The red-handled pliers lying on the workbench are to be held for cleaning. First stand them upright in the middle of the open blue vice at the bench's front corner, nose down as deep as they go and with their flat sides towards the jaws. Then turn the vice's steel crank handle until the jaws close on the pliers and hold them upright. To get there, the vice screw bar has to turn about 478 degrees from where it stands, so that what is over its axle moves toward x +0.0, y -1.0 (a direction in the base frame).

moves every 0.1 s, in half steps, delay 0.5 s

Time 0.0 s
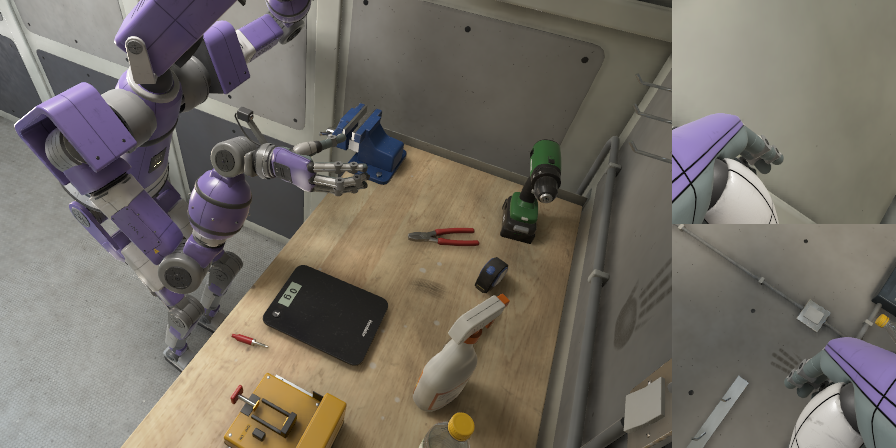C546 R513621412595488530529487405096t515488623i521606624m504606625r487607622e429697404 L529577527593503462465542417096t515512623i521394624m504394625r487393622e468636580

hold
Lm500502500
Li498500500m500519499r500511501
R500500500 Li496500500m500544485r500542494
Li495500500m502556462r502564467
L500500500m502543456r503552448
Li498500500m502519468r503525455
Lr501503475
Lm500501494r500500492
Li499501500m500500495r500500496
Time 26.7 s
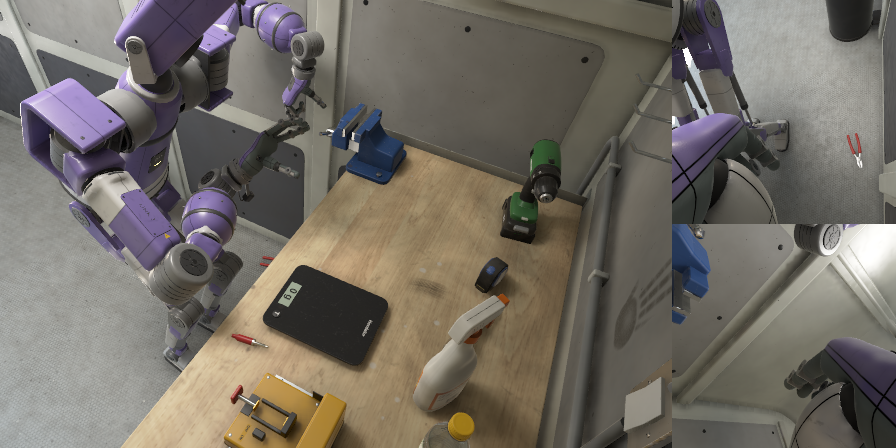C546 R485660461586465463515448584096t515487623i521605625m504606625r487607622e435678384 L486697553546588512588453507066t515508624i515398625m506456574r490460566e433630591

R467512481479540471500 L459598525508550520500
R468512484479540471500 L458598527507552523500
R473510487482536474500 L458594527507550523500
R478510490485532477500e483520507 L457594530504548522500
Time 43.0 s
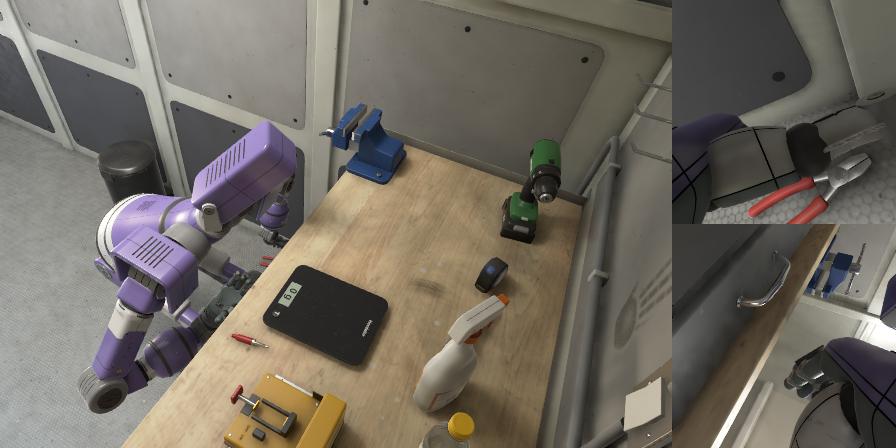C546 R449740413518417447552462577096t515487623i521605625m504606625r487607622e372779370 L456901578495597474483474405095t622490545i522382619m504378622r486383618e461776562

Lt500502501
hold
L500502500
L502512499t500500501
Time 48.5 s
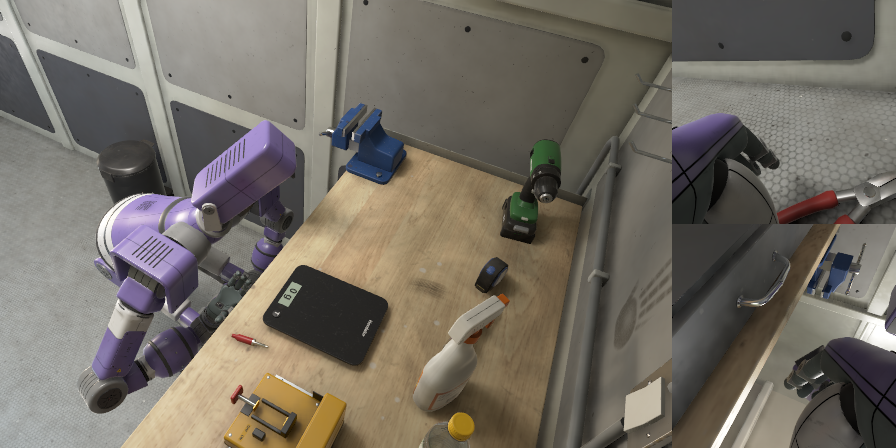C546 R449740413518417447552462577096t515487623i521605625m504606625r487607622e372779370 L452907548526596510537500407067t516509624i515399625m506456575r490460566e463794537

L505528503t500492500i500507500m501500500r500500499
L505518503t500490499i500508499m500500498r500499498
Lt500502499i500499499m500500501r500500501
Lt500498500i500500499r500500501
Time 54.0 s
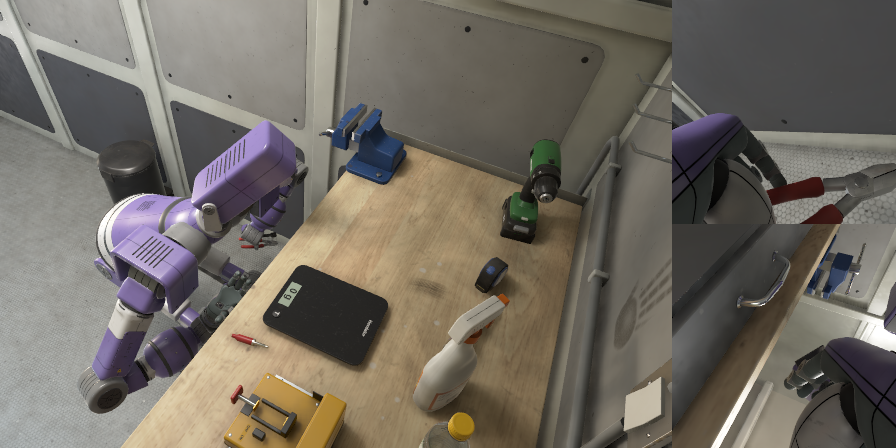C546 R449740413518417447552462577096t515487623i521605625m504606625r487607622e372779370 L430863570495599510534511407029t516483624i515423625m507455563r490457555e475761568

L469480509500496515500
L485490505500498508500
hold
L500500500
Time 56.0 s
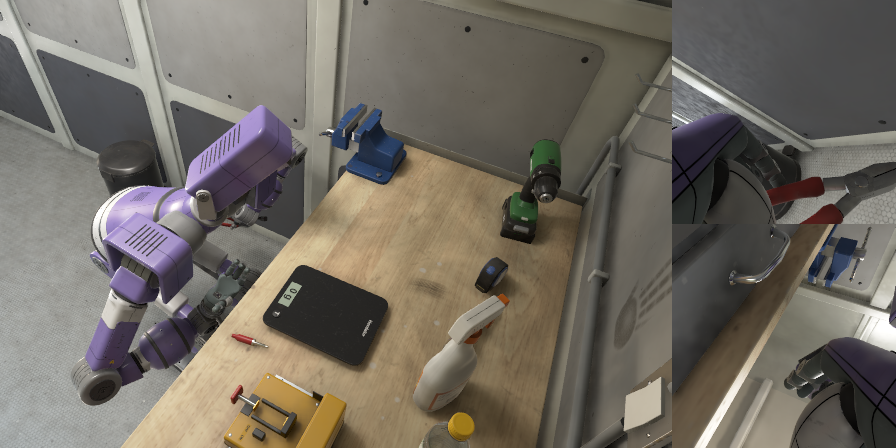C546 R449724413517417447551461577096t515487623i521605625m504606625r487607622e370768372 L410836575463593508536522409029t516483624i515423625m507455563r490457555e472740573

R500458500e495456506 L500458500e489454505
R500456500e495456506 L502456499e491452505
R500458500e495456506 L500456500e491452505
R500458500e495454506 L500456500e491452505
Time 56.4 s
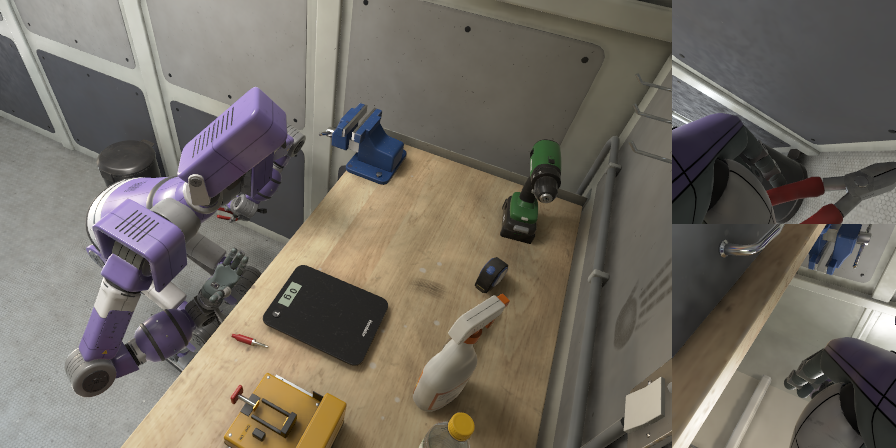C546 R449714413517417447551461577096t515487623i521605625m504606625r487607622e369758373 L411826575463593508536522409029t516483624i515423625m507455563r490457555e470730574

R500460500e495456506 L500458500e491456505
R500460500e495456506 L502460499e491454505
R500458500e495456504 L500458500e491454505
R500456500e497456503 L500456500e491454505
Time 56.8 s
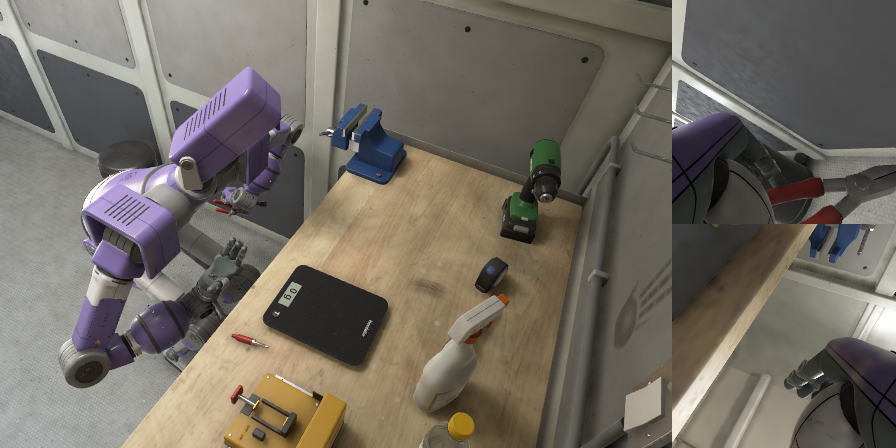C546 R449706413517417447551461577096t515487623i521605625m504606625r487607622e368749375 L411818575463593508536522409029t515483624i515423625m507455563r490457555e468720575

R500460500e497458503 L500458500e493456504
R500460500e497458505 L500458500e493456504
R500460500e497458503 L500458500e493456504
R500460500e497458503 L500458500e493456504
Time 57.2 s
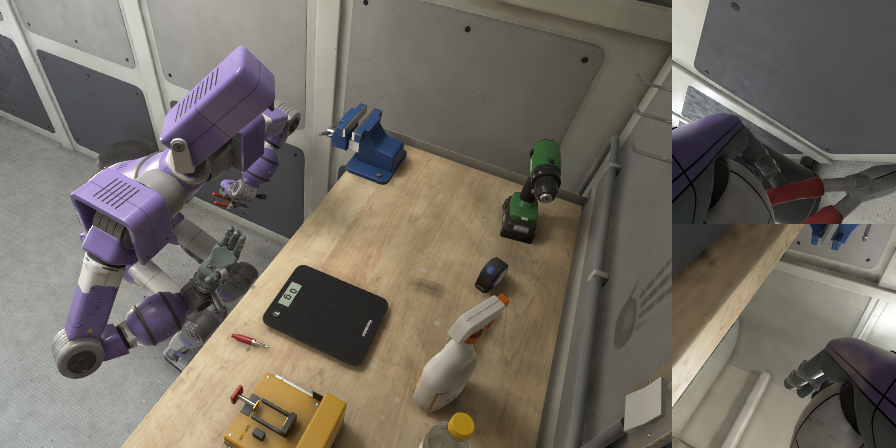C546 R449697413517417447551461577096t515487623i521605625m504606625r487607622e367739376 L411809575463593508536522409029t515483624i515423625m507455563r490457555e466710576

R502458499e497458503 L500456500e493454504
R502460499e497460503 L500460500e493458504
R500458500e497460503 L500458500e495456504
R500458500e497460503 L500456500e495456504
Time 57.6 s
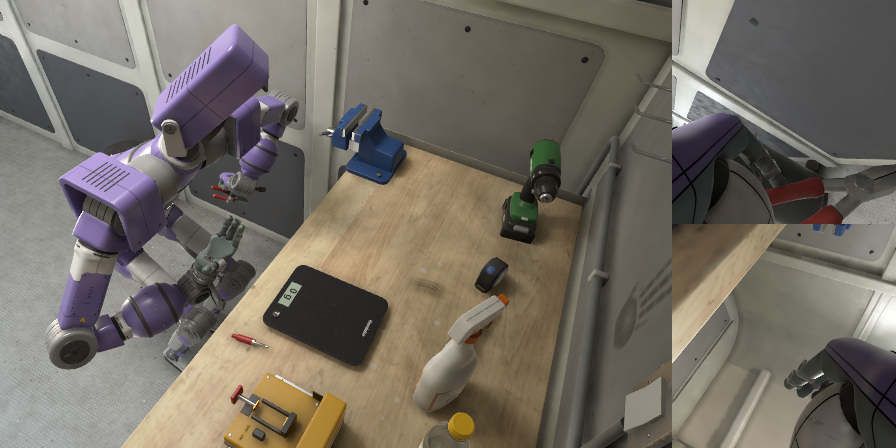C546 R449689413517417447551461577096t515487623i521605625m504606625r487607622e367730376 L411800575463593508536522409029t515483624i515423625m507455563r490457555e465701577

R500458500e497460503 L500456500t503474494e495456504
R500458500e497458503 L500456500e495456504
R500458500e498458501 L500456500e495454504
R501458498e498460501 L500454500e495454504
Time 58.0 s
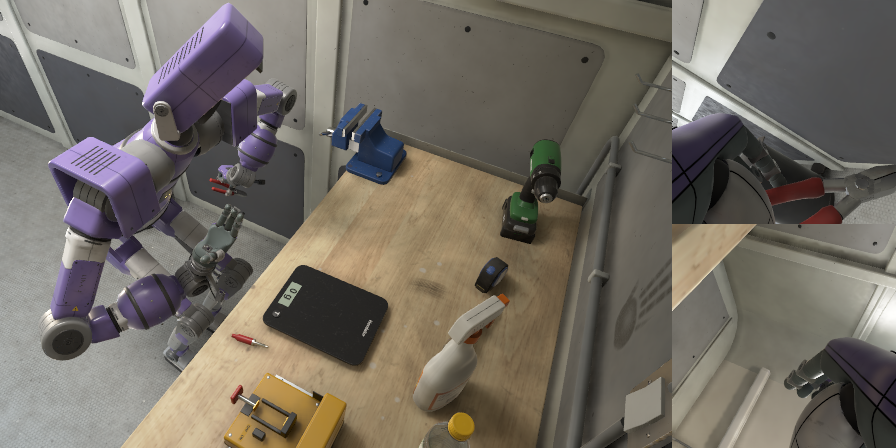C546 R449680413517417447551461577096t515487623i521605625m504606625r487607622e366721377 L411791575463593508536522409029t515483624i515423625m507455563r490457555e463691578

R501458498e498460501 L500456500e495456504
R500458500e497460503 L500458500e495458504
R500456500e497460503 L500454500e495454504
R500454500e498460501 L500452500e495454506
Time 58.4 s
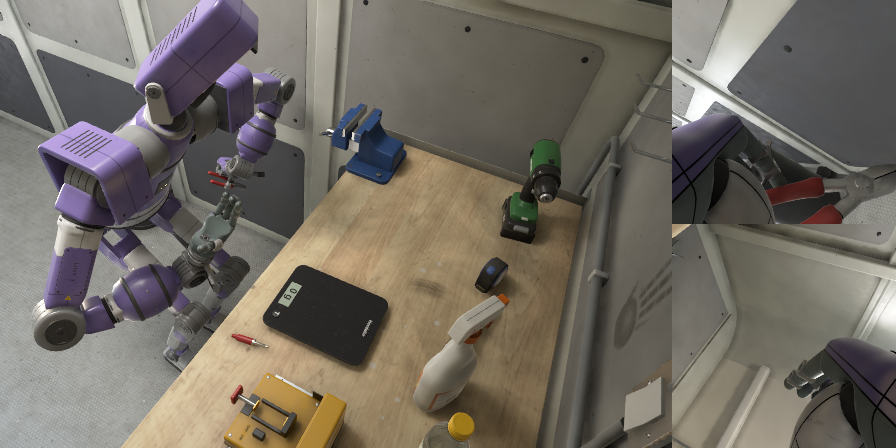C546 R449671413517417447551461577096t515487623i521605625m504606625r487607622e366713378 L411782575463593508536522409029t516483624i515423625m507455563r490457555e462682579

R500460500e498462501 L500458500e495458504
R500468500e497462503 L500466500e494464502
R500474500e497464505 L500472500e494468500
R500480500e497474503 L498478501501500502500e494478502
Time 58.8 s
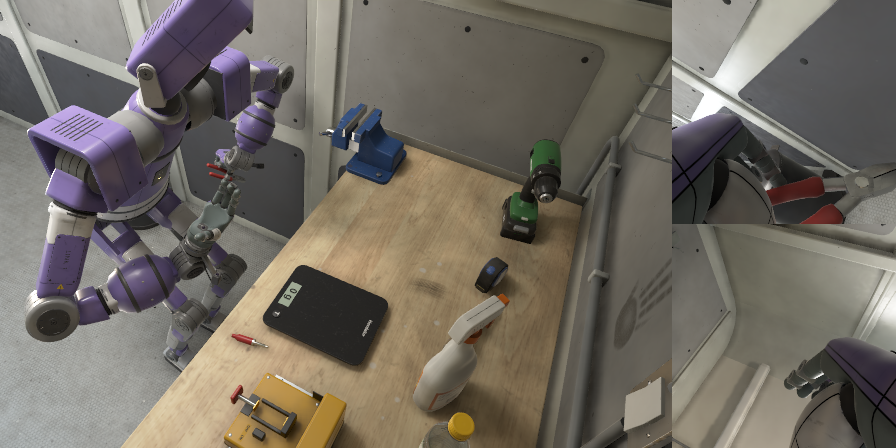C546 R449661413517417447551461577096t515487623i521605625m504606625r487607622e365704378 L411773575463593508536522409029t516483624i515423625m507455563r490457555e461673579

R500490500501500502500e499488502 L498486501e496488501
Re498496501
hold
hold
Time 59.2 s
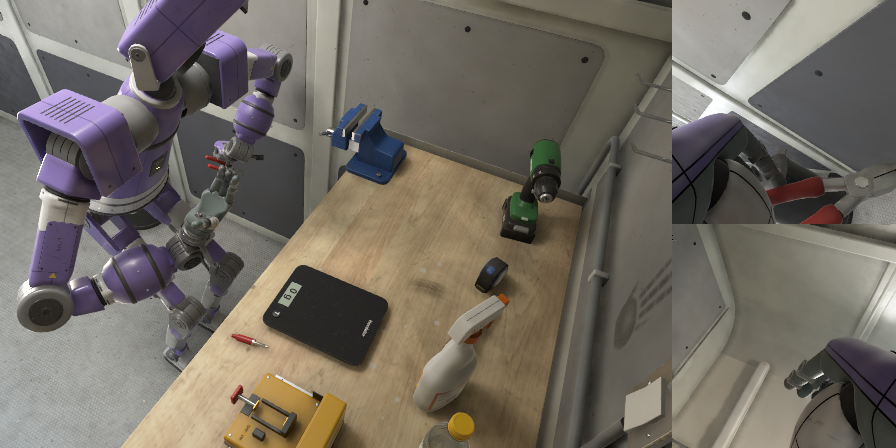C546 R449653413517417447551461577096t515487623i521605625m504606625r487607622e365696379 L411765575463593508536522409029t516483624i515423625m507455563r490457555e460665580

Rt501501500
Rt520512503i501509496m500504500r500501500
Rt550542496i502520490m500514497r499508497
Rt559571478i504532479m500528492r498521490
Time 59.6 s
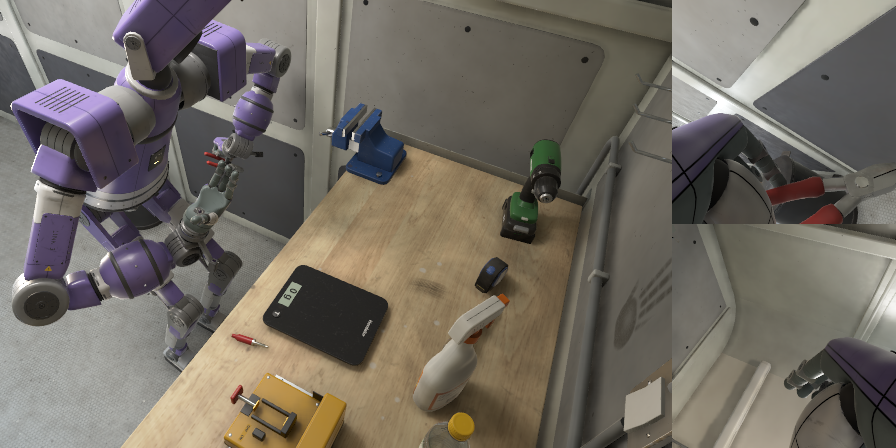C546 R449652413518417446552461577096t515487623i521605625m504606625r487607622e365694379 L410762575462592508536523409029t516483624i515423625m507455563r490457555e459663580

Rt535589458i505532476m500536484r496528484
Rt498579455i504519483m500532480r496528480
Rt481550470m500514489
Rt483521488i500501498m500505495
Rt491505499i499491507m501495504r500501499
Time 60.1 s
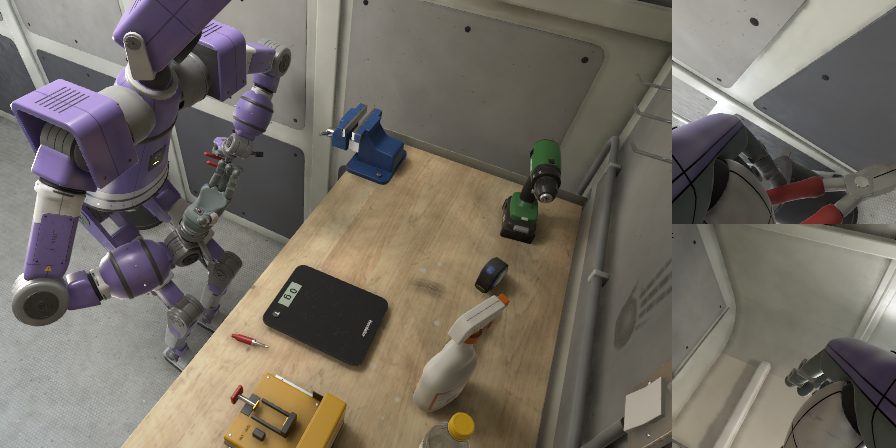C546 R449652413518417447552461577091t550510624i522616620m504615624r487612620e365694379 L410762575462592508536523409029t516483624i515423625m507455563r490457555e459663580

Rt499499501i498469514m501478512r501488509 L500498500
Rt501497503i497451508m501453512r502464516
Rt504496503i498454499m500446501r503445509
Rt504496503i499472494m500461495r503453499
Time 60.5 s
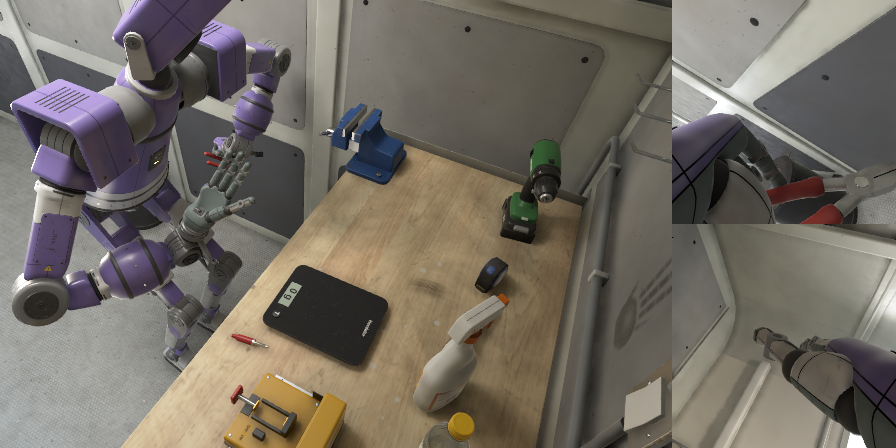C546 R449652413518417447552461577031t564599576i527640600m504649606r483643600e365694379 L410762575462592508536523409029t516483624i515423625m507455563r490457555e459663580

Rt504498500r502470491
Rt502498501i500495497m500492497
Rt501499500
Ri499498501m499498502r499498501
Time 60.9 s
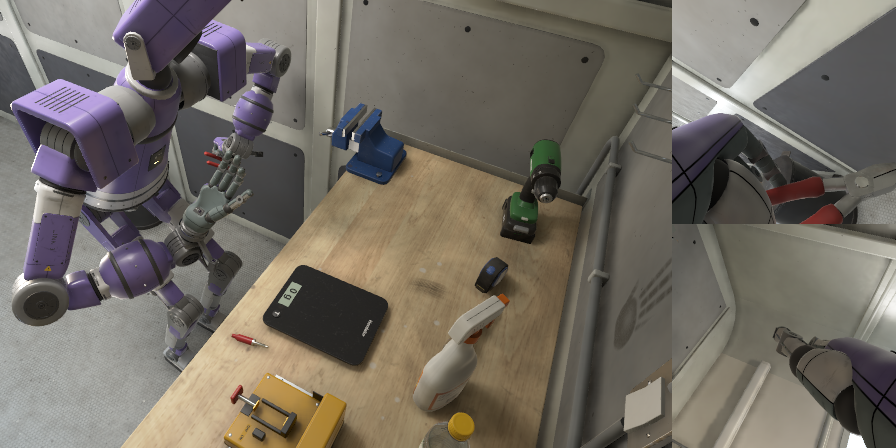C546 R449652413518417447552461577000t560599578i524600613m505615620r484619613e365694379 L410762575462592508536523409029t516483624i515423625m507455563r490457555e459663580

Ri500498501m498498502r499498501
Ri501498501m498498501r499498501
Ri501498501m499498501r499498501
Ri500498501m500498501r499498501
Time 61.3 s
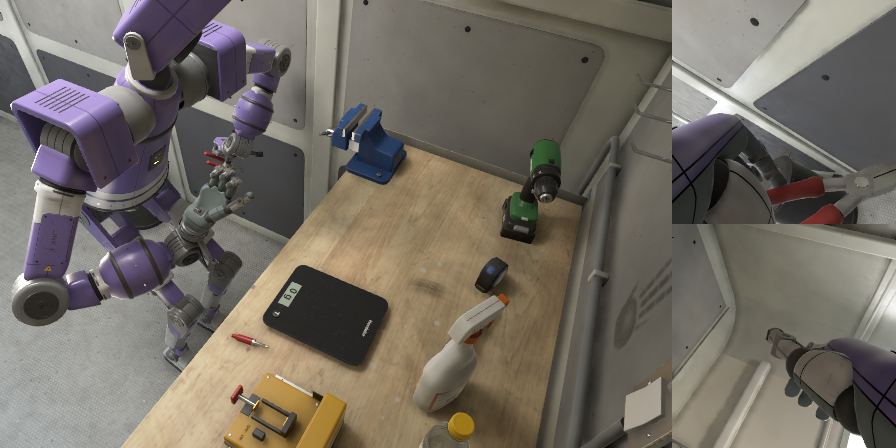C546 R449652413518417447552461577000t564596579i523581606m505585612r487579606e365694379 L410762575462592508536523409029t516483624i515423625m507455563r490457555e459663580

Ri500498501m500498501r499498501
Ri500498501m500498501r500498501
Ri500498501m500498501r500498501
Ri500498501m500497501r500498501
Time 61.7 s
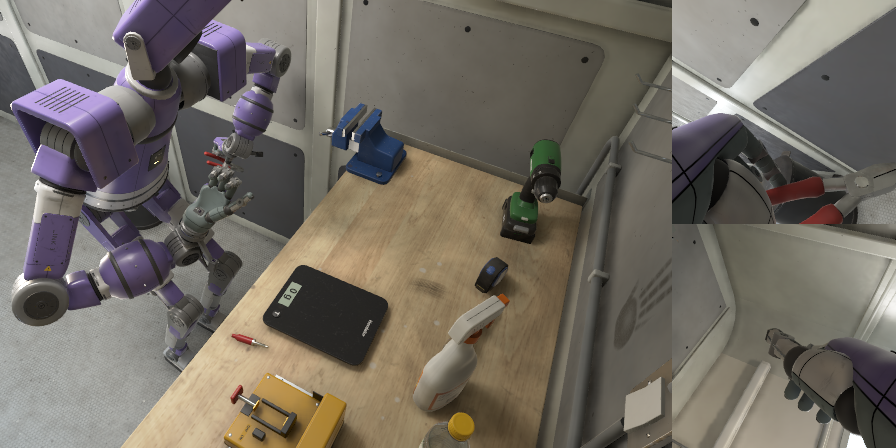C546 R449651413518417447552461577000t564596579i524579607m503582614r485576607e365694379 L410762575462592508536523409029t516483624i515423625m507455563r490457555e459663580

Ri500498501m500497501r500498501
Ri500498501r500498501
Ri499498501m500497501r501498501
Ri499498501r501498501
R502500501i500498501m500497501r500498501 L503494497500498500500
R507500504501498504500i500498501m500497501r500498501 L513482488504492499500
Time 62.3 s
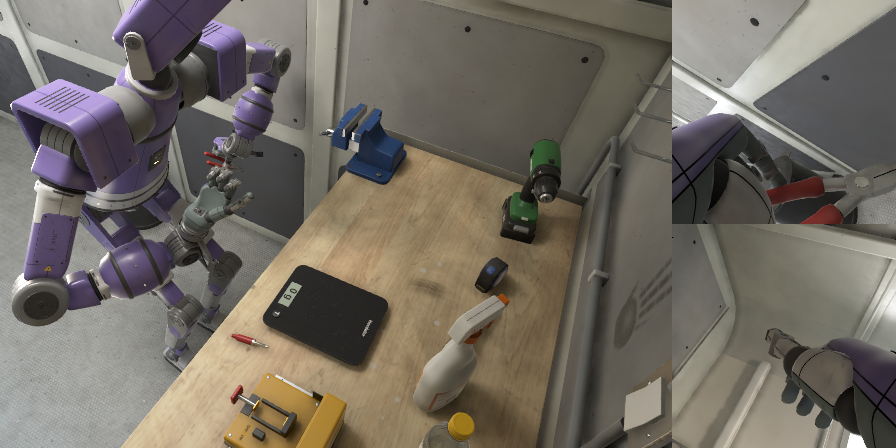C546 R449651413518417447552461577000t564596579i524575609m503578616r485573609e365694379 L410762575462592508536523409029t516483624i515423625m507455563r490457555e459663580

R515502508500494508500i500498501r500498501 L527468477510482499500
R522502512502492514500i500498501m500497501r500498501 L542452466515472500500t501474494
R529504514503490516500i500498501r500498501 L549440460516468499500
R530504516503488516500i500498501m500497501r500498501 L549428456515466502500
R530504516503488516500i500498501r501498501 L544420458513464502500
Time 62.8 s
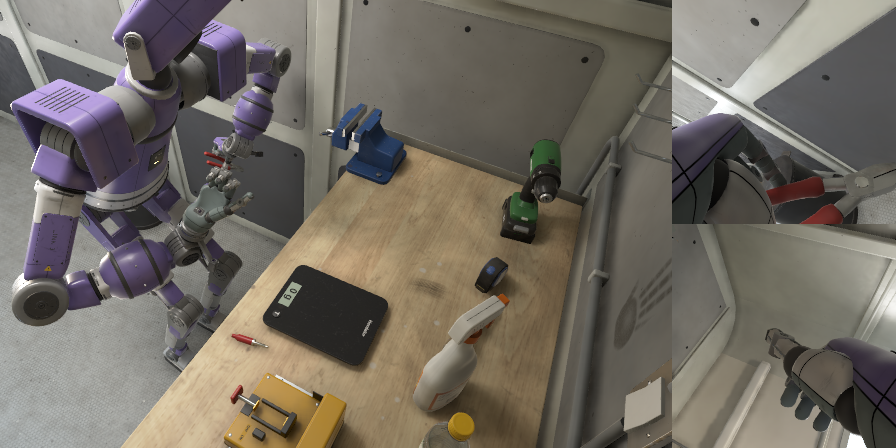C546 R450651413518417447552462577000t564596579i523573611m503575617r485570611e365695379 L411761574462592508537523410029t516483624i515423625m507455563r490457555e460662580

R528504517503490518500i500498501m501497501r501498501 L540414459512464505500
R527508519503490518500i499498501m501497501r501498501 L538412459510466505500
R525508520503490518500i499498501r500497501 L537410462508466506500
R523508520501488518500i500498501m500497501 L535408464504466507500
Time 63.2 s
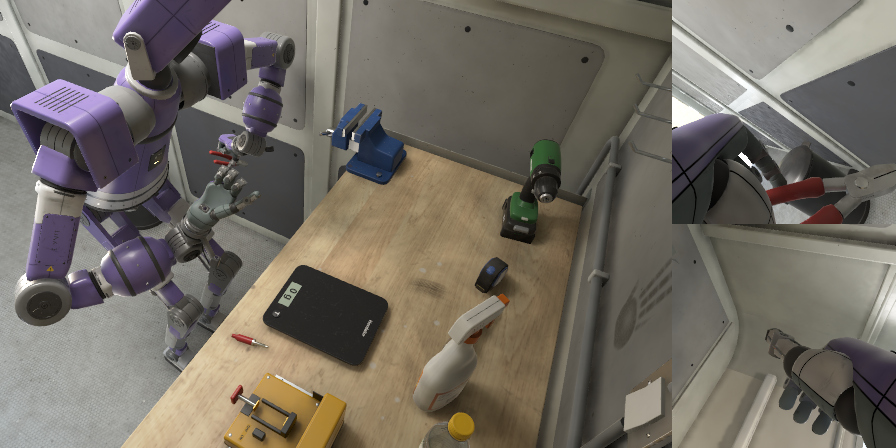C546 R455652416529421447550465579000t564596579i523570612m503572618r485568612e366695380 L419751567461592510554531422029t516483624i515423625m507455563r490457555e464654581

R521510523501488518500i500497501m500497501r500497501 L533404465502468506500
R521512523501488516500 L531404466499470504500
R522510525503488516500i500497501m500497501r500497501 L534402467499470502500
R520510523501488516500m500497501 L534406467496472499500e463426501
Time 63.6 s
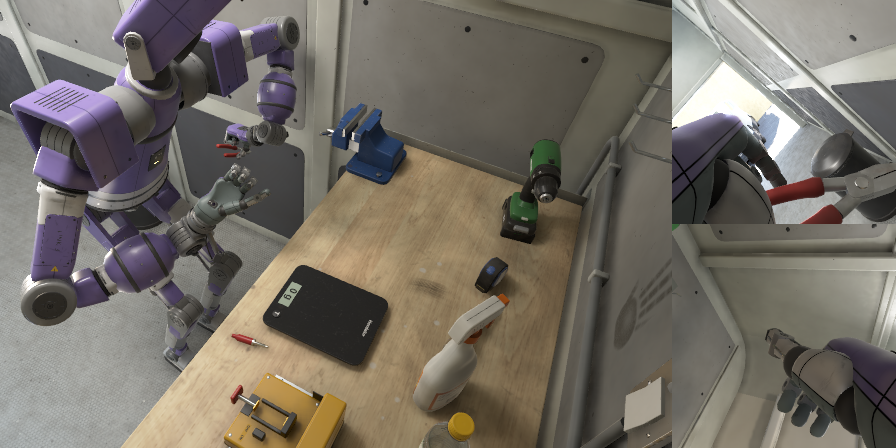C546 R462654419543426448548469582000t564596579i523568613m504568620r486566613e368697381 L428732558457590507571539441029t515483624i515423625m507455563r490457555e465640582

R516512526501488516500i500497501r500497501 L536404468494474495500
R515514529501488516500m500497501 L538404466494476493500
R515514529501488516500i499497501m500497500r501497501 L542406465493478490500
R513514529499488517500m500497500 L545408461492482486500
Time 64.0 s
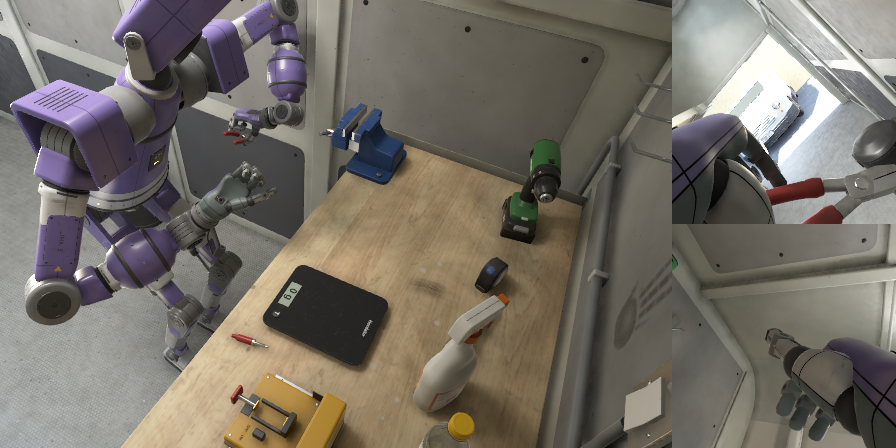C546 R467656424556433451545474586000t564596579i522565614m504565621r486562614e369698382 L435711550453588497581542459029t515483624i515423625m507455563r490457555e462622583

R512512532499488517500i499497500m500497500r501497500 L548414458492488481500
R510512533498488515500i500497500m500497500r500497500 L551420453494492479500
R510514534498486515500m500497500 L558426449494494475500
R511516536498486515500i500497500m500497500r500497500 L559432445493498471500
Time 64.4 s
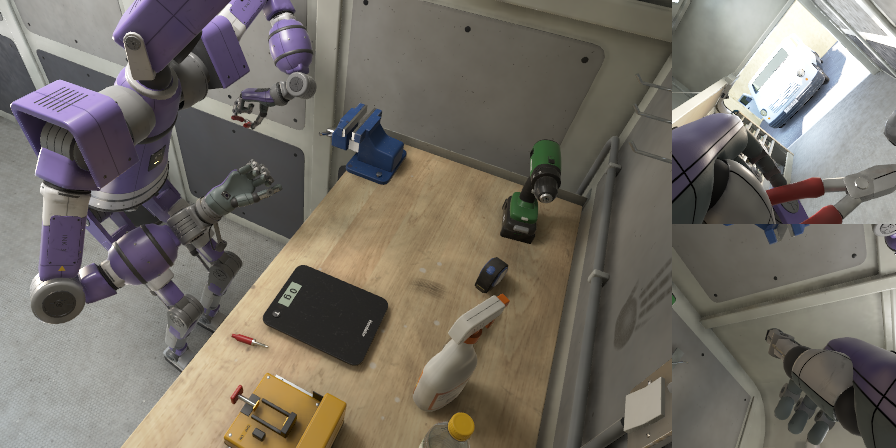C546 R471659430567441456540479589000t564596579i522562615m504562622r486559615e369700385 L443691543459590486589537474029t515483624i515423625m507455563r490457555e451607582

R509514537498486513500m500497500 L562438442493500469500
R507512538500488513500i500497500m500497500r501497500 L562444442494502466500e538514495
R507512538500488513500i500497500m500497500r501497500 L562452442493502464500e541510492
R506512540497486511500m500497500 L562452444493502462500e540504488
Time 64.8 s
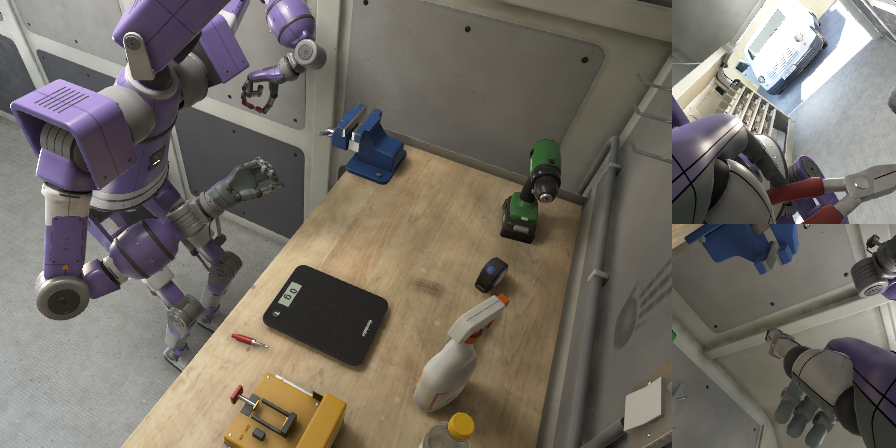C546 R474662438577449462534484593000t564596579i522559616m504558622r487556616e369703389 L454673533474594479595522480029t515483624i515423625m507455563r490457555e445603582

R506512540497486511500i499497500r500497500 L565452451490500461500e525490486
R508514539498486513500m500499501 L565452458490496459500e509478487
R508514539498488513500i500497500r500499501 L560450471488492460500e491478492
R508514539497488511500i500497500 L556448485487486462500
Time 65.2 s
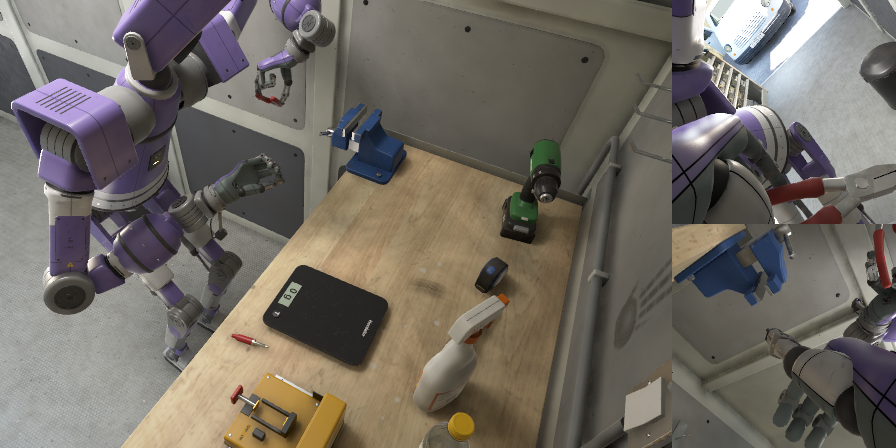C546 R476666446585457470527487595000t564596579i522556616m504555622r488553616e369706396 L468660521497597475598498478029t515483624i515423625m507455563r490457555e452606581

R508512541497486511500m500501501r500501501 L554446498485482463500
R508512541498486513500i500497500m500501501r500501501 L551448510483478465500
R508512539498488513500m500501501r500501501 L544450520481476470500e467524522
R507514538495488512500i500497500m500501501r500501501 L538452530479474473500e463528524
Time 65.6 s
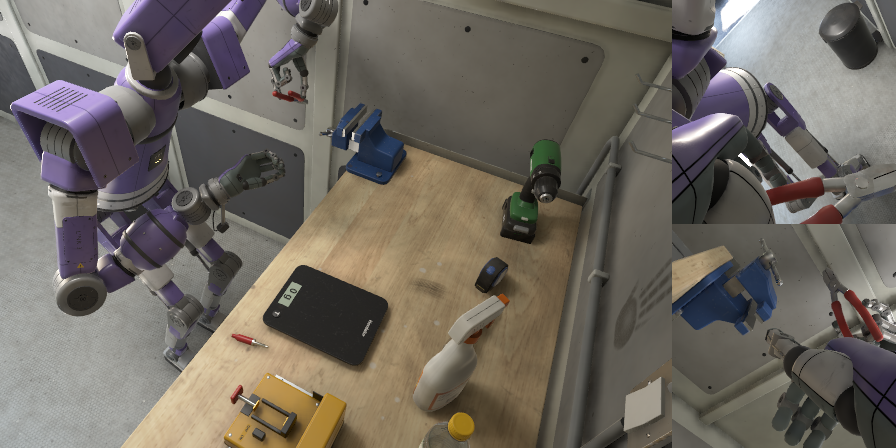C546 R478669455591464480518491598000t564596579i521552616m504552623r488550616e379705390 L482650511524592469593469481029t515483624i515423625m507455563r490457555e455602578

R505512538495486512500i499497500m500501501r500501501 L534454536480472475500e459530525
R506512540496486514500r500501501 L531458541478472475500e453530523
R506510540497486511500i500497500r500501501 L526468546475472480500e444528521
R503510539497486511500i500497500r500501501 L521476550473472485500e437528519
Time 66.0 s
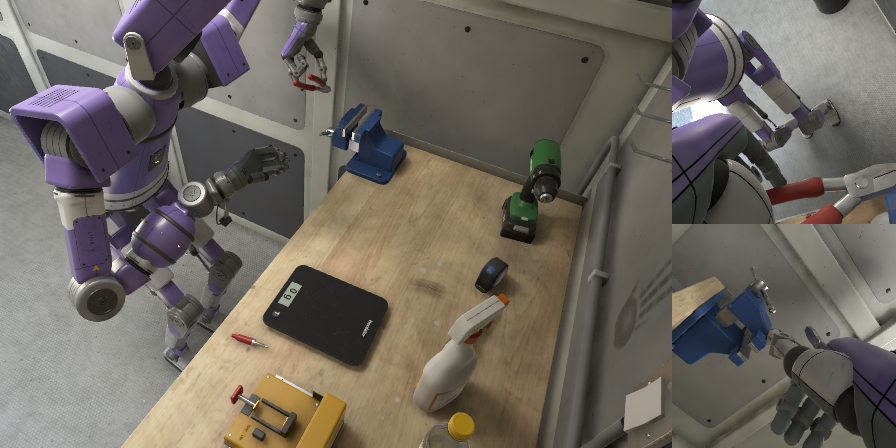C546 R480672464595472489510494599000t564596579i521549616m504553624r488551617e390703387 L495639511551578465583445498029t515483624i515423625m507455563r490457555e450605582

R501510539495486512500r500501501 L519482551469470488500
R501510539493486512500i500498500r500501501 L519488549468472491500
R501508537495486512500r500501501 L520496544467474493500
R499508538495488512500i500500501 L518506540465476496500
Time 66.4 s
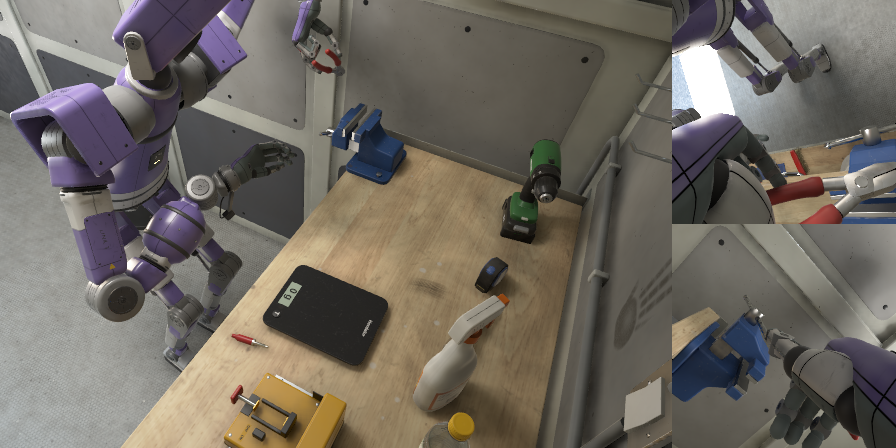C546 R482675473598481499501498600000t564596579i520546616m504554625r488552619e401700386 L503629519571562466570433524029t515483624i515423625m507455563r490457555e440611587

R496510537493488512500r500501501 L520512532465478500500
R494510537493486512500i500501501 L521518523463480503500
R497508532493488512500i500501501 L526524509462484505500
R496508528495488512500i500501501 L529528493461488508500
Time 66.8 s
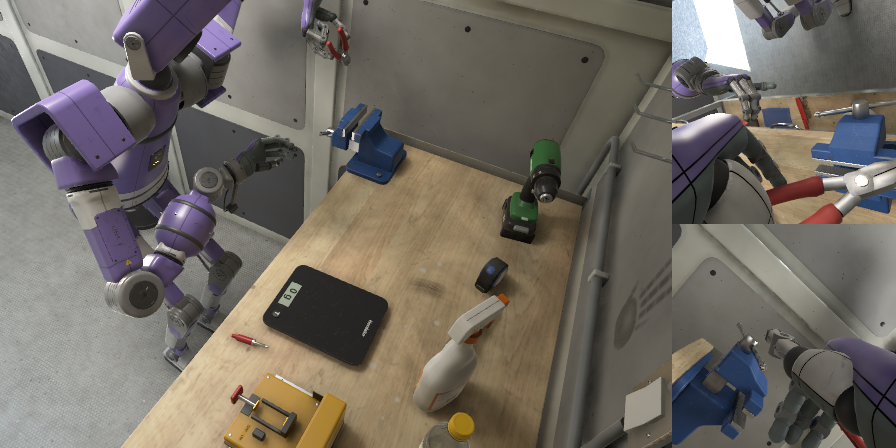C546 R482677482599489509491501600000t564596579i521543616m504554625r488553620e412696386 L508625530582548469557437553029t515483624i515423625m507455563r490457555e427618590

R496506522496490507500 L531528472462494512500
R496504516497494505500i500501501 L532524453465500515500
Ri500501501 L532518438469504516500
R501500502i500501501 L530514434473506514500
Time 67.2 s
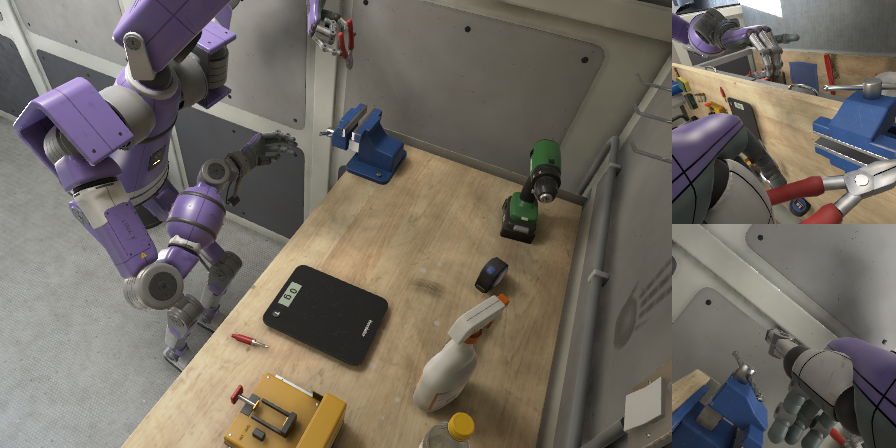C546 R481680490598498519481504598000t564596579i521543617m504554625r488554621e422692387 L513628536587540471546456577029t516483624i515423625m507455563r490457555e421625591

Ri500501501 L523510443480506510500
Ri500501501 L515506460487504506500e539514497
Ri500501501 L506502479493502504500
Ri500501501
